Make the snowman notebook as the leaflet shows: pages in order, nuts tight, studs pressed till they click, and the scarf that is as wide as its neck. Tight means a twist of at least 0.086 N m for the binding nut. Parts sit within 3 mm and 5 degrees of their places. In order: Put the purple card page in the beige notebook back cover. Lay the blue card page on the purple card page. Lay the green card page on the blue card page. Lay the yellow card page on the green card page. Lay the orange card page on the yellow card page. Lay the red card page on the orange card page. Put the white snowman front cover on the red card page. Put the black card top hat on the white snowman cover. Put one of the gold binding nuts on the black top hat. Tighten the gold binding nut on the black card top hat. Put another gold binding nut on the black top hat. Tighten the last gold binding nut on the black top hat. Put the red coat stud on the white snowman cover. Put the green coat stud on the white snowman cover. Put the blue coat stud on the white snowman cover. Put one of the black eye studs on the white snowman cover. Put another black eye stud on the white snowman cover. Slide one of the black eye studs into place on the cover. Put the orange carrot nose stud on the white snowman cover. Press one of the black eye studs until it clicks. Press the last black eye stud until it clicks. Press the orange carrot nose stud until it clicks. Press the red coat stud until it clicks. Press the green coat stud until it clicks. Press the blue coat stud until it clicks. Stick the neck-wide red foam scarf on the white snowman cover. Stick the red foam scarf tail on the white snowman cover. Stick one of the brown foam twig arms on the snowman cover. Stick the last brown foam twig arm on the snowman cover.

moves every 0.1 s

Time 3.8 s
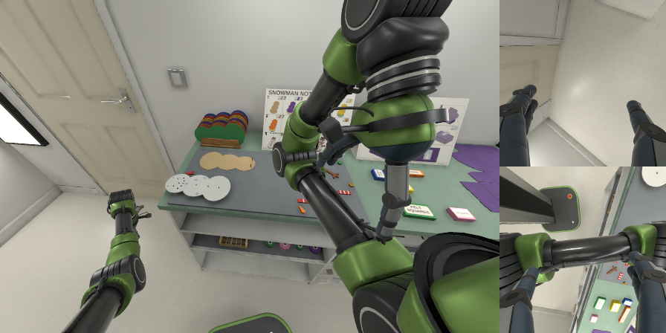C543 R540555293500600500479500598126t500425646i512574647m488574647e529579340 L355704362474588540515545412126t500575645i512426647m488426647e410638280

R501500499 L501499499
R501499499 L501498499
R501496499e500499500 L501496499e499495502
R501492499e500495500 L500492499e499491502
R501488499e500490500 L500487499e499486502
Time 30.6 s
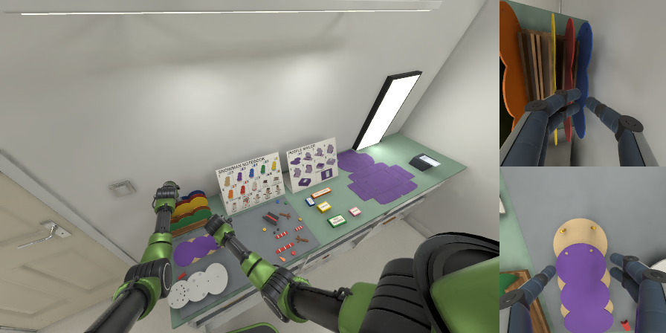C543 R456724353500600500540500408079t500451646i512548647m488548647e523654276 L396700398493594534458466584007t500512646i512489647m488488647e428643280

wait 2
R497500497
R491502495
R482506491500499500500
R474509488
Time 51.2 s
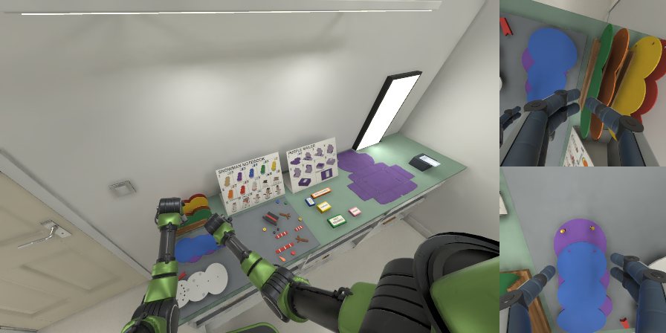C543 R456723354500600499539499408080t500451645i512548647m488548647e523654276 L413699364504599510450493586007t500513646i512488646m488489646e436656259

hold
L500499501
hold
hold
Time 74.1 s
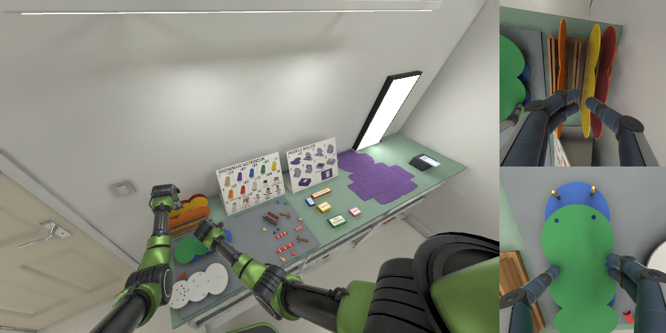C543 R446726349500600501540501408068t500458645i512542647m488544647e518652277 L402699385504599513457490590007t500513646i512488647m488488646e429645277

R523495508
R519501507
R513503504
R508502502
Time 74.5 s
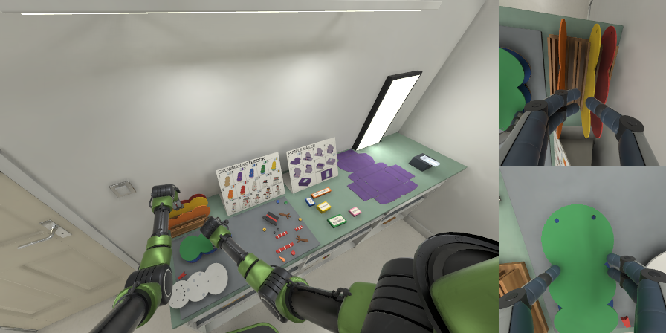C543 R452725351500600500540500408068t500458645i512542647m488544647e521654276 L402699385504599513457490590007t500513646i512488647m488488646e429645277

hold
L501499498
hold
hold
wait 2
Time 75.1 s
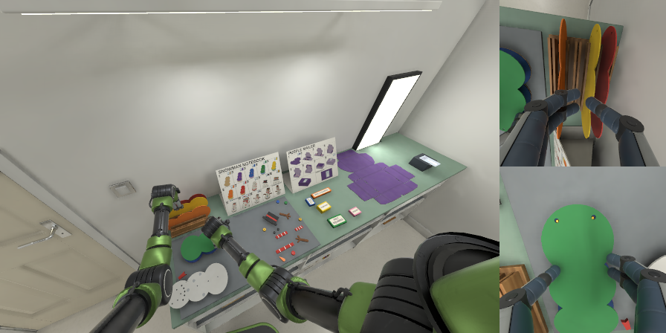C543 R453725352500600500540501408068t500458645i512542647m488544647e522654276 L402699385504599513457490590007t500513646i512488647m488488646e429645277

R500500499
hold
R500501499
R500502500 L501499499
R501503500
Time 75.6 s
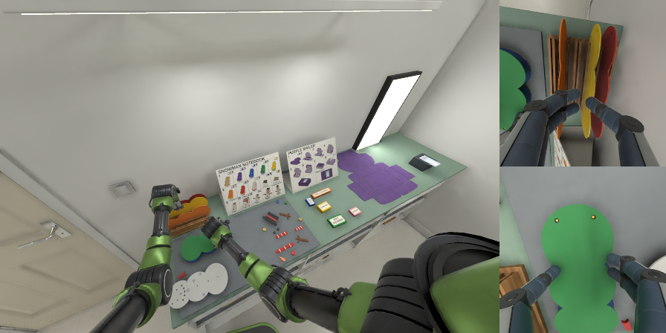C543 R453726352500600501540501408068t500458645i512542647m488544647e522654276 L402699385504599513457490590007t500513646i512488647m488488646e429645277

hold
R501501499
hold
hold
R501502499
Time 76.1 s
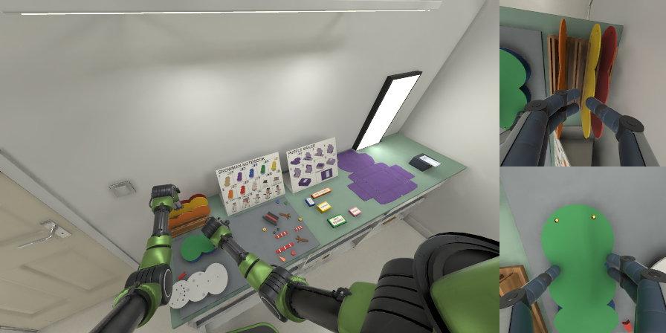C543 R453727352500600501540501408068t500458645i512542647m488544647e521653276 L402699385504599513457490590007t500513646i512488647m488488646e429645277

R501504499
R501506499
R501506499
hold
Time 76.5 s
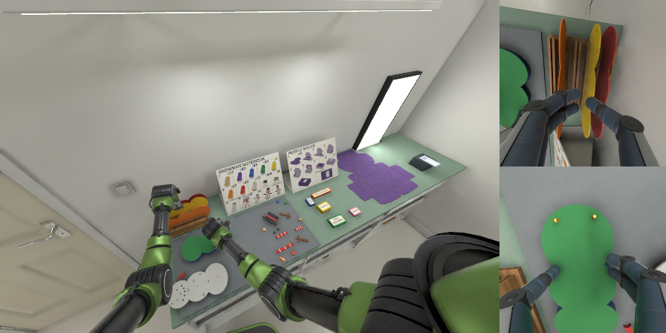C543 R453729352500600500540501408068t500458645i512542647m488544647e521653276 L402699385504599513457490590007t500513646i512488647m488488646e429645277

hold
hold
hold
R501502498t500520496i500483498m500483498 L501502504498500500500
R502504498t500526494i500479497m500478497 L500506509496501499500
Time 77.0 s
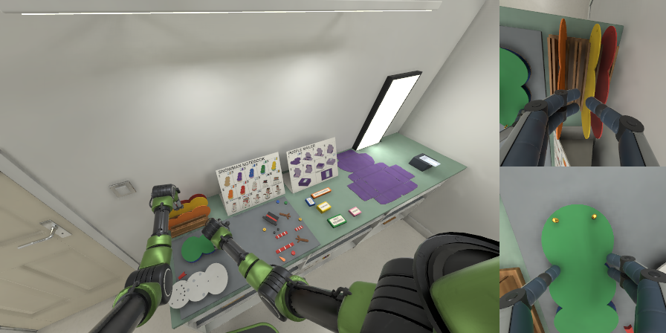C543 R453729352500600501540501408068t500458645i512542647m488544647e521653277 L402700385504599512457490590007t500513646i512488647m488488646e429645278

R502507499500499500500i500478497m500477497 L499513516493501498500
R501508499m500478497 L498518519492501497500
Rt500518497i500485498m500484498 L499521515493501497500
R501503499t500504500i500496500m500495500 L500520509
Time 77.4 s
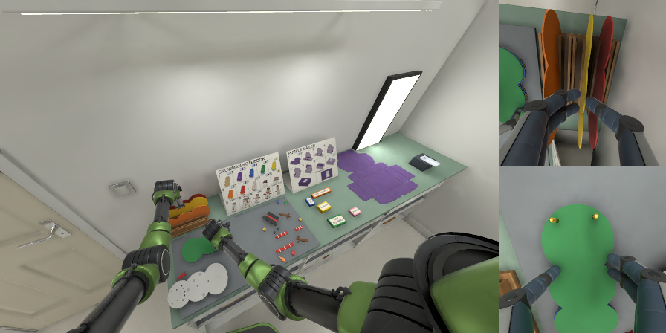C543 R453732352500600500541500409068t500459645i512543647m488544647e521653277 L401705390507600504458499591007t500513646i512488647m488488646e426636288

R501500499t500494500i500504500m500503500 L501516503
Rt500492500i500506500m500504500 L501510500t500495500i500505500m500504500
R501497498t500491500i500507500m500505500 L501505498m500505500
R501493499t500495500i500504500m500503500 L501502499t500495500i500506500
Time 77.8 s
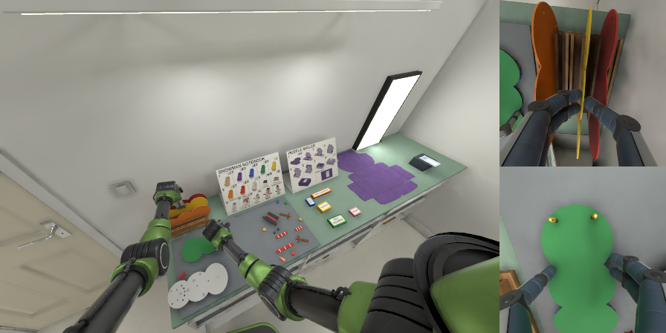C543 R453731352500600500541500409080t500451645i512548647m488548647e521653277 L401709391507600504458500591001t500509646i512491647m488491647e426633291

R502484500t500499500i500501500 Lt500495500i500505500m500505500
R504475501500501500500 Lt500495497i500504498m500503498
R513469506500503500500 Lt500486492i500511494m500510495
R525468511500506500500 Lt500478486i500518490m500516491
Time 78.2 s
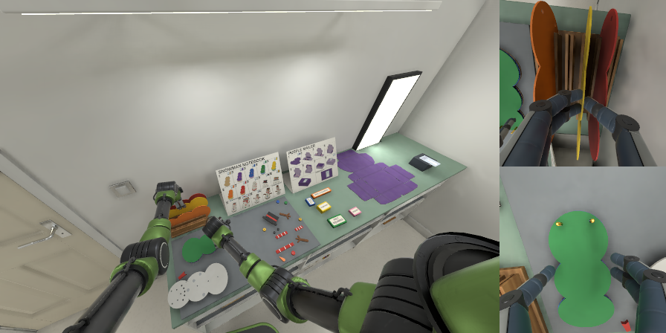C543 R455724353500600501540501408081t500451645i512548647m488548647e522654276 L401710391507600504458500591000t500507645i512493646m488493646e425633291

R541473519500510500500 Lt500477486i500519490m500518491
R555480525499513500500
R562485529499515500500
R562488529500515500500
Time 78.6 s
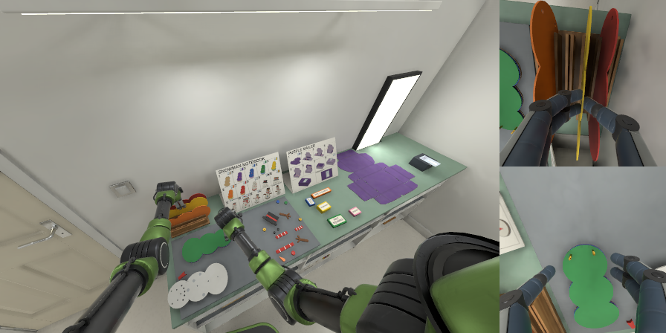C543 R471718360499600500527500404081t500451645i512548647m488548647e528656275 L401710391507600503458500591000t500506644i512493646m488493646e425633291

R552491524500512499500
R538493517500509499500
R522497509
R511498504
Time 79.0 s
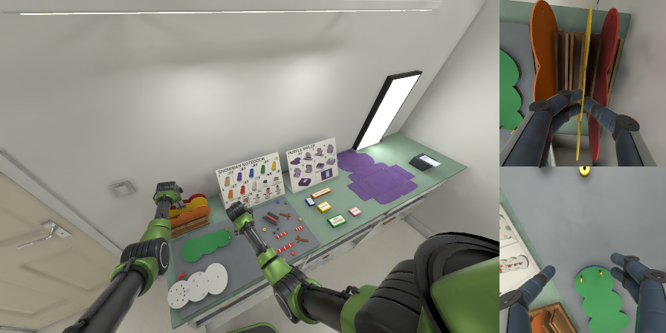C543 R482716366500600500518500402081t500451645i512548647m488548647e532657275 L401710391507600503458500591000t500506644i512493646m488493646e425633291

hold
hold
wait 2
L501493498
L501487498
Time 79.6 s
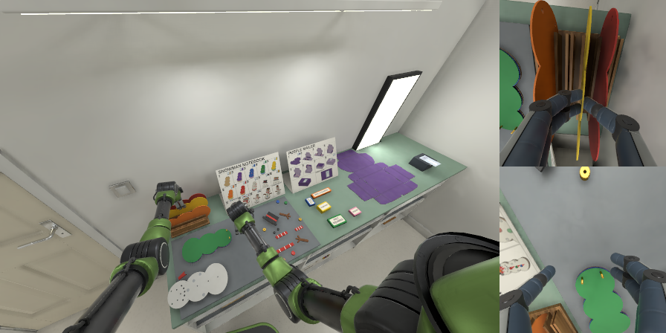C543 R483716366500600500517500401081t500451645i512548647m488548647e533657276 L401709391507600503458500591000t500506644i512493646m488493646e425633291

L501475498
L501464497
L503452495
L504442491
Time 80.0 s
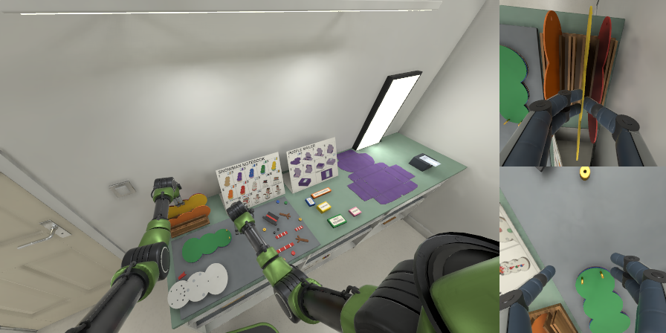C543 R483716366500600500517500401081t500451645i512548647m488548647e533657276 L401700391507600504458500591000t500506644i512493646m488493646e426636288

L507434486499499500500
L511432479497498499500t500479488i500519490m500518491
L516439470492494496500
L521453461485488492500
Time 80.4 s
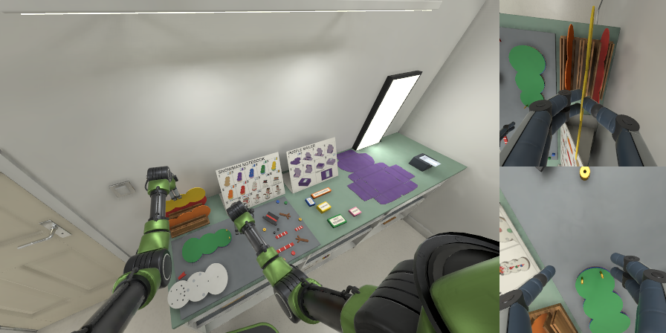C543 R483716366500600500517500401081t500451645i512548647m488548647e533657276 L404680386508600502456502590000t500506644i512493646m488493646e428639285

L525471453478479488500
L528487450474471484500
L528499449474465482500
L527505450476461480500
